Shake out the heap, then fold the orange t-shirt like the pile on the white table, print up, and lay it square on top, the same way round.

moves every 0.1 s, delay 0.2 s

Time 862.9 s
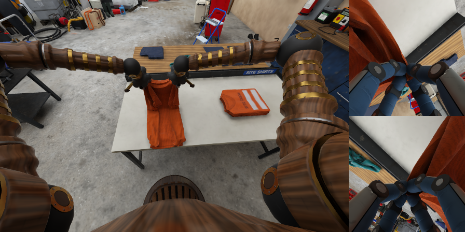C555 R504633418493579562401500490000t500492679i513499675m498511680r488502679e605547345 L446632411494579561401500490005t500512679i513499679m500487680r487498680e368535318 E495555

R501499483 L501499483e498499498 B515500500
R502500484 L501499484 B515499500
R502499484e502498499 L502499484 B515499500
R502499484e501497499 L502499485 B515500500
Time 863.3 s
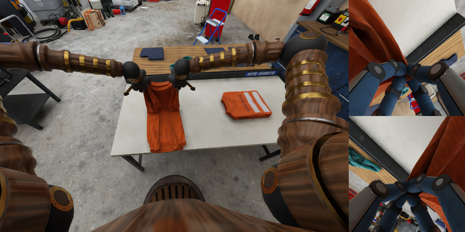C555 R505633411493579562401500489000t500492679i513499675m498511680r488502679e606546344 L446633404494579561401500490005t500512679i513499679m500487680r487498680e367534316 E495555

R502499486 L501499485 B514500500
R501499485 L501499485 B513500500
R501499485 L501499486 B513500500
R501499486 L502499486 B513500500
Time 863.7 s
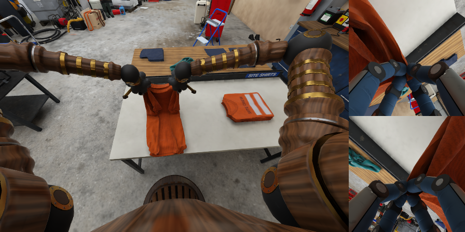C555 R505632405493579562401500490000t500492679i513499675m498511680r488502679e608545343 L447632398494579561401500490005t500512679i513499679m500487680r487498680e365534314 E495555

R501499487 L501500486 B513500500
R501500487 L502500487e500499500 B512500500
R501500487 L502499488e500498500 B511500500
R501499487 L502499487e500499500 B511500500
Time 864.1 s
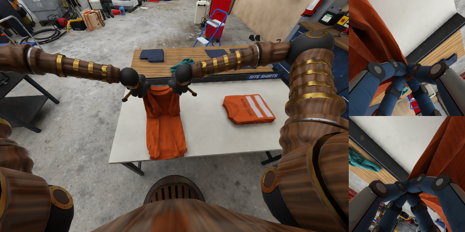C555 R506632399493579562401500490000t500492679i513499675m498511680r488502679e608545343 L447632393494579561401500490005t500512679i513499679m500487680r487498680e364533313 E495555

R502499488 L501499488 B511500500
R501499489 L500499489 B510500500
R501500490 L501499490 B509500500
R501499490 L501499490 B509500500
